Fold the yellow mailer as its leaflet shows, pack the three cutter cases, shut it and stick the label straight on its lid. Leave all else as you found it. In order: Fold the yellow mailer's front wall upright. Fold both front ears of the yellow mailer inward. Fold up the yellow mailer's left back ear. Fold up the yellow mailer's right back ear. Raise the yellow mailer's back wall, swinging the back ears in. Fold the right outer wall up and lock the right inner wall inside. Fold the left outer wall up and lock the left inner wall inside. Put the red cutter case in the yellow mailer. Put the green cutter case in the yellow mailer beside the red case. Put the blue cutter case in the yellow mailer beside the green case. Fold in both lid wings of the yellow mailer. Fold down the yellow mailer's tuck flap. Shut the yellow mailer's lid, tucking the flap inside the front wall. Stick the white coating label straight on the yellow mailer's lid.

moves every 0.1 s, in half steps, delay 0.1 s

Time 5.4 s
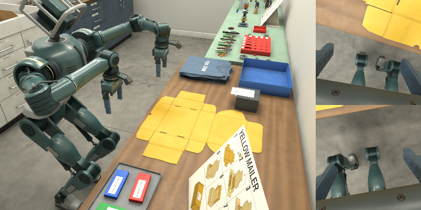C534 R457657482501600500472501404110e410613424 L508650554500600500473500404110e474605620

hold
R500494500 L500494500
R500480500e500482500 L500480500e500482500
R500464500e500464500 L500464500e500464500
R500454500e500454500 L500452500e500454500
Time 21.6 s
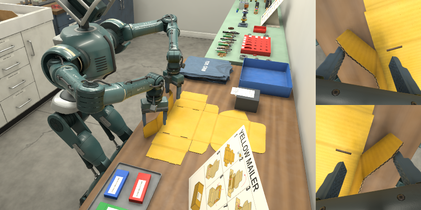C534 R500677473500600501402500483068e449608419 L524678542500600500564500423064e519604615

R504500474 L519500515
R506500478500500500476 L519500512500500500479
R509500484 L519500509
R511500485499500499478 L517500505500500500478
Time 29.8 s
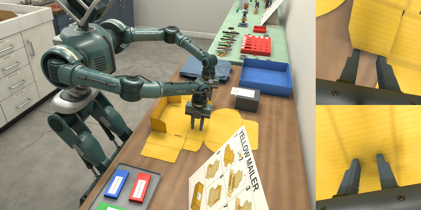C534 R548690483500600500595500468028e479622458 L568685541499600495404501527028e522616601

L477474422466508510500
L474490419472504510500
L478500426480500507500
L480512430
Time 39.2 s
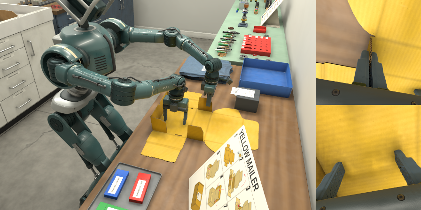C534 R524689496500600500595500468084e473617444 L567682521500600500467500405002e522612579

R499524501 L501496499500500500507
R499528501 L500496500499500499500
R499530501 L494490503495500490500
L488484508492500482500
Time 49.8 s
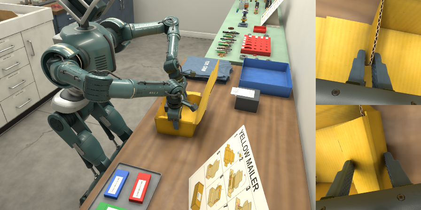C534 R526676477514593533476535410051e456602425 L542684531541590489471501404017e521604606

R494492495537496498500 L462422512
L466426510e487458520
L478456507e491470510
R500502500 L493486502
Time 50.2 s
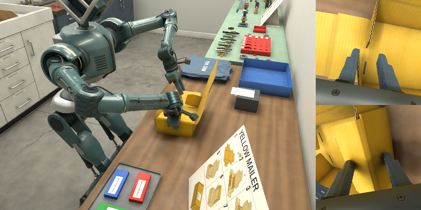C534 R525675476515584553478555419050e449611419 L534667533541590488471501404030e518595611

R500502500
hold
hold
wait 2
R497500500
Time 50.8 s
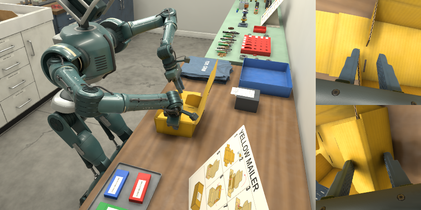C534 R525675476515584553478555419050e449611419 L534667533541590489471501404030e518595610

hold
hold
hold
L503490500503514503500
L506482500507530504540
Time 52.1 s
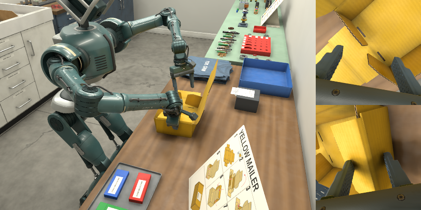C534 R524675476515584553478555419050e449611419 L537665532514598487405509469086e518595611

L509502502520578510500e508502467
L507506504520570510500e508500461
L507512501513544506500
L504522501504516501500
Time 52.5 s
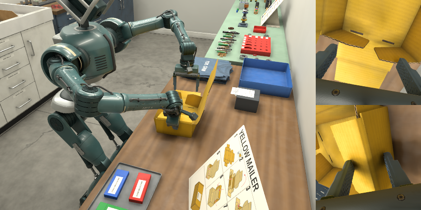C534 R524675476515584553478555419050e449611419 L539666533500600499403501525100e520596604

L501526501
L500526500
L500518500
L497516500500500500490
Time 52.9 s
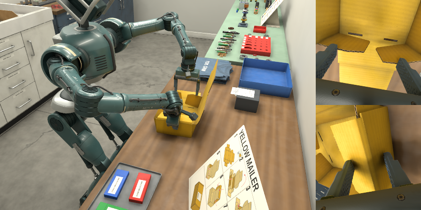C534 R524674476515584553478555419050e449611419 L540670533500600501405500532099e521598603

L494520500
L494522500500500500481
L494522503
L496522502501500501488
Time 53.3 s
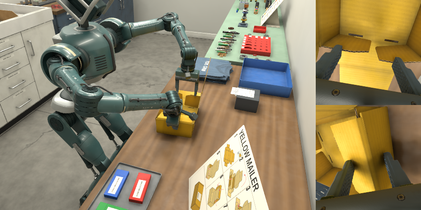C534 R524675476515584552478554419050e449611419 L540671533501600500405500532080e521599603

hold
L497518503500498503500
hold
hold
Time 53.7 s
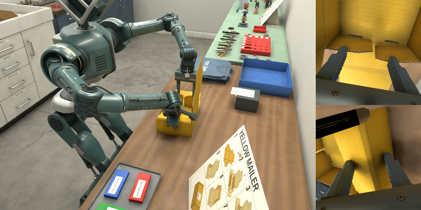C534 R524675476515584552478554419050e449611419 L539672533502600500405501532068e521599603

hold
R507508504485500502500e518478513
R512516505466500504497e540462531
R512522505455502505500e550454543
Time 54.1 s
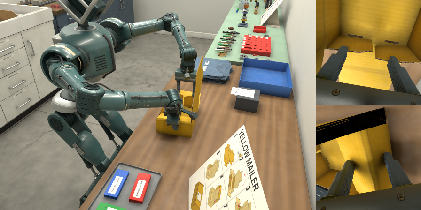C534 R525675476514588546478548415050e450610420 L539672533502600499405502532068e521599603

R509530502451502504497e549450550
R506538500448502501500e552456558
R506544500450504498500e551472560
R506546497462502495500
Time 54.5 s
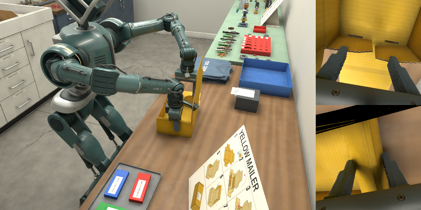C534 R526681477512599510475512404045e461599430 L539672533501600499405502532068e521599603

R504544493476500491495
R501528487490500493500
R498512485497500497460
R498504482
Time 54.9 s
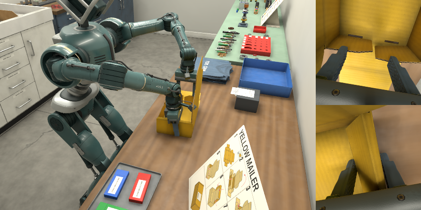C534 R527688475516598494475499403036e467598437 L539672533501600499405501532068e521599603

R498500482
hold
hold
hold
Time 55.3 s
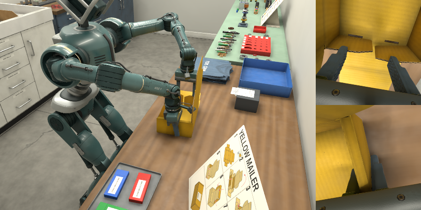C534 R526689472517598495475499403009e465598435 L539672533501600499405502532068e521599604

hold
hold
hold
R503500500
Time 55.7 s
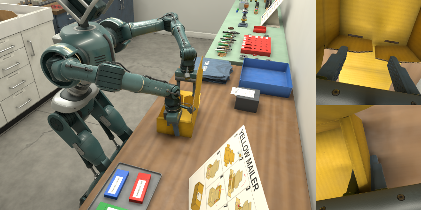C534 R526689472517598495475499403008e465598434 L539672533501600499405502532068e521599603

hold
hold
R513500495492500473500e490502488
R521498495486500450500e482504478
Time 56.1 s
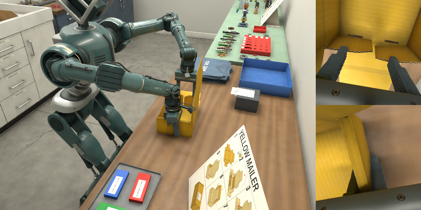C534 R526688472517598494475499403009e465598435 L539672533501600499405501532068e521599603

R522504496485500451500
R520514496489500465504
R507526495
R501534496492504485507
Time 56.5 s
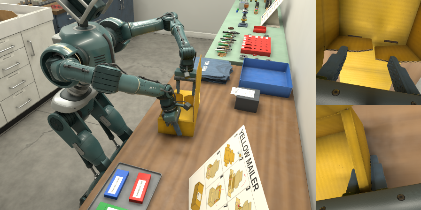C534 R529688472536593491477499403009e463599432 L540672533502600499405502531068e521599604

R498540496
R496546496494504489500
R496550496
R494552497495504490510
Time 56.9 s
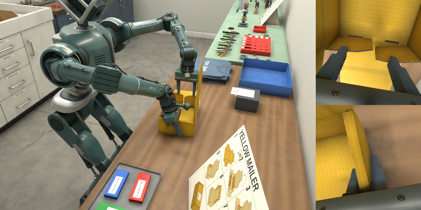C534 R530688472537592490476500403009e463599432 L540672533502600499405502531068e521599603

R494550497
R493546496
R493542496
R493536496
R493534496
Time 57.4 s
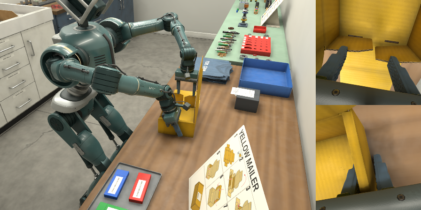C534 R530688472538592491476501403019e462599431 L540672533502600500405502531068e521599603

hold
R493536496494502495497
R493536496494502495500
hold
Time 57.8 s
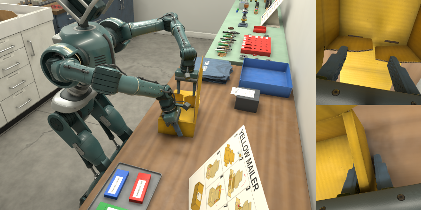C534 R530687472538592491475500403017e462599431 L540672533502600500405502531068e521599603

hold
R496526499494500495497
R499516499
R503506500495498493500
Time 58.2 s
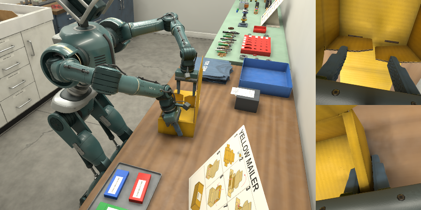C534 R530687472538592490476500403014e462599431 L540672533502600500405502531068e521599603

R504500501495498493486
R506502500
hold
hold
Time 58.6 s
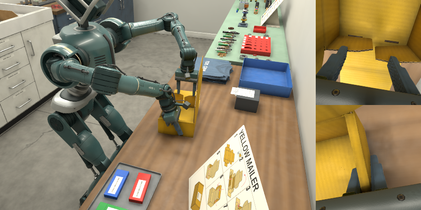C534 R530687472539591490477499403009e462599431 L540672533502600500405502531068e521599604

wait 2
R504518501496500496505
R504530501
R503540500
R503548500
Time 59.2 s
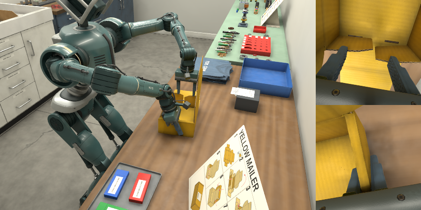C534 R530687472539591490477499403009e462600431 L540672533502600500405502531068e521599603

R503550500
hold
hold
R503550500497500497506
hold
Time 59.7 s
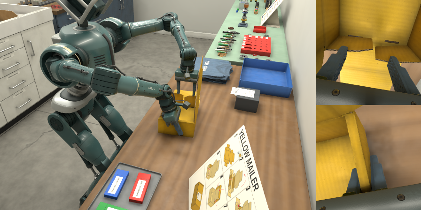C534 R530687472540591490477499403009e462600431 L540672533502600500405502531068e521599603

hold
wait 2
R501550501497500500508
hold
hold
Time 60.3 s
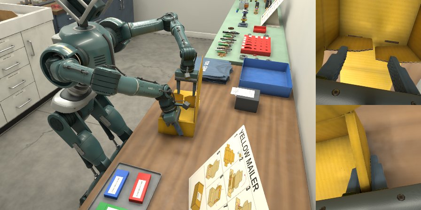C534 R530687472540591490477500403010e462600431 L540672533502600500405502531068e521599603

R503548500
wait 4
R503550500
hold
hold
R503536500497500497510
R503524500497500497503
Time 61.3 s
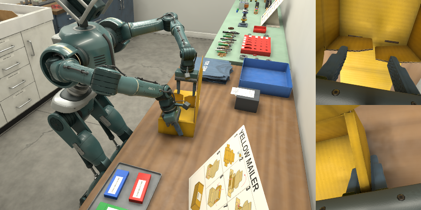C534 R530687472540591490477500403009e462600431 L540672533502600500405502531068e521599603

R503512500
R503502500496502496488
hold
R504504501
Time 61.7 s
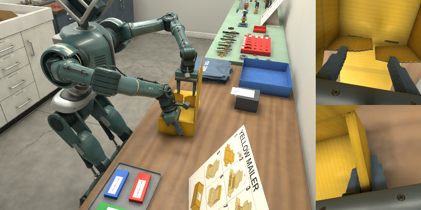C534 R530687472540591490477500403009e462600431 L540672533501600500405501531068e521599604

hold
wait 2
R504518501497500497506
R504530501496502496500e512510511
R504540498495502493500
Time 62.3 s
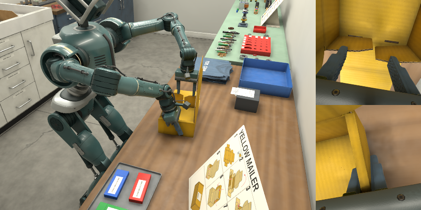C534 R530687472540591490477500403009e462600431 L540672533502600500405502531068e521599603

R506546500494502489500
R506548500492500485500
R506548500492500482506e506542500
Re503546494
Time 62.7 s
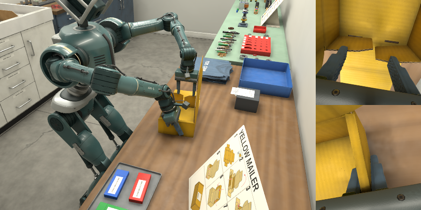C534 R531687472543590490477500403009e462600431 L540672533502600500405502531068e521599603

hold
R500550500495502490500
hold
hold
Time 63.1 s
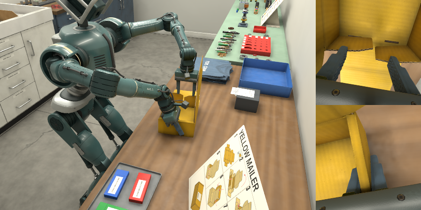C534 R531687472545589489478499403009e461602430 L539672533502600500405502531068e521599603

R499538501497502494510 L497516500503502508500
R499526501497502500503 L497514500505502513500
R499514501497500503500 L497514500503500514500
R501504501496500502500 L497514500503500514500
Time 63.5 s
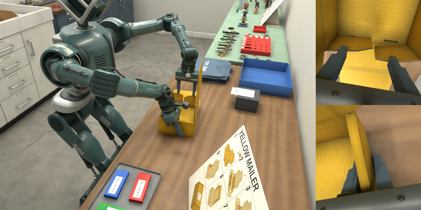C534 R530687472542590490478500403019e461601430 L539672533498600501405498532068e521599603

R501502501e506492508 L497514500
R503504500497502497482
hold
R503508503
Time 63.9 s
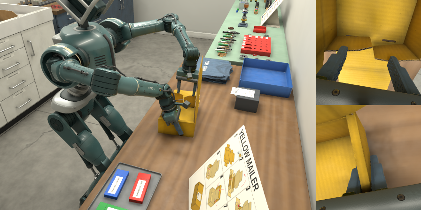C534 R530686472541591490477499403009e462600430 L539672533495600502405495531068e521600602

hold
R501510501
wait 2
R501522501497500497507
R503532500496500496500
R503542500495500493500
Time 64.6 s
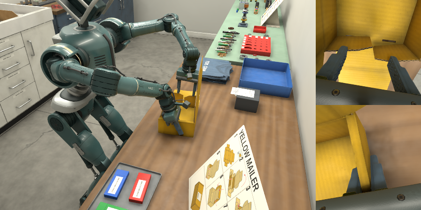C534 R530686472541591490477499403009e462601430 L539672533495600502405495531068e521600602

R503548500495500490507
R503552500494502486500
R503554500494502483500
R503554500494500483500
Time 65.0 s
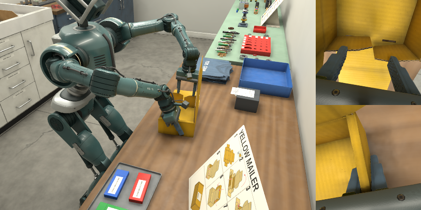C534 R531686472545588489477500403009e461601430 L539672533496600502405495531068e521600602

R501556501494502483500
R499556501
L497516500502502507500
hold
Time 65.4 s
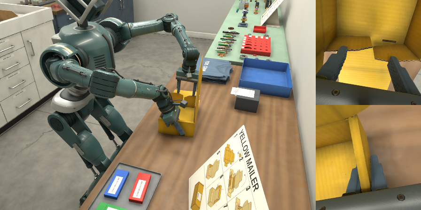C534 R532686472550586488478499402009e461602430 L539672533496600502405496531068e521600602

hold
R496566502497502492508
R496574502
R504506498501500501508 L507506498500500500500
hold
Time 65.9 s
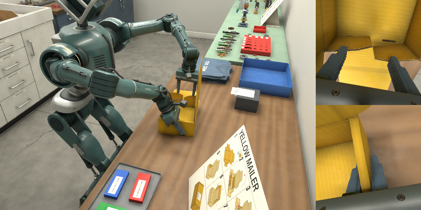C534 R532686472552585488479499402010e461602429 L539671533496600501405495532068e521600602

hold
R503512500497498494500 L499506501502500504500
hold
R500512500498498496510
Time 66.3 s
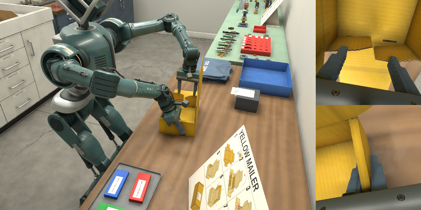C534 R533685472549587489478500402009e461602429 L540671533496600501405496532068e521600602

R497514500499500501503 L499510499500500500500
R494518500500500506500 L499514499499500499500
R494518500500500508500 L499516501500500497500
R493518499502502510500 L499518501
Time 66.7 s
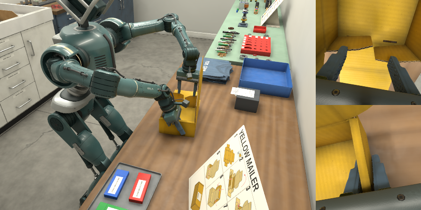C534 R533685472547588489479500402012e461602430 L540672533498600500405498531068e521600602

L497518503501500501500
L494516503500500503504
R499514499
L492514503503500506507
